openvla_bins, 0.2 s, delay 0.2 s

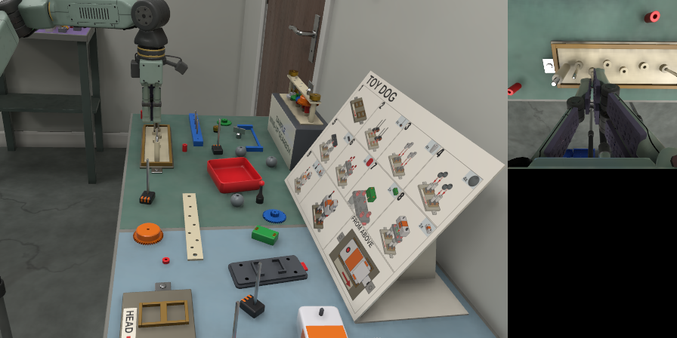R -256 -135 1143, -10 88 47, 19 48 -86, 2. Base. Camera 497, 10 -88 -46

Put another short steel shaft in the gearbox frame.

128 128 128 128 128 128 0 128 128 128
